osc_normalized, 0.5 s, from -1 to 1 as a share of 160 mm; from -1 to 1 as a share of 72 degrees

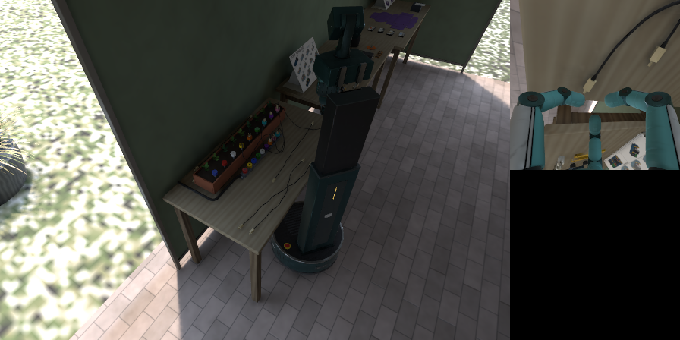R 467 -322 869, 34 7 -94, 82 47 33, 33, tips 0 -25 136, 21 12 136, -22 12 136. Base. Camera -1005 710 2154, 65 -20 -73, -31 -95 -1

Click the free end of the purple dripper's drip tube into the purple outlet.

[-0.015, 0.039, -0.250, -0.051, 0.101, 0.002, 0.55, 0.000, 0.000, 0.000, 0.000, 0.000, 0.000, 0.000, 0.000, 0.000, 0.000, 0.000, 0.000]
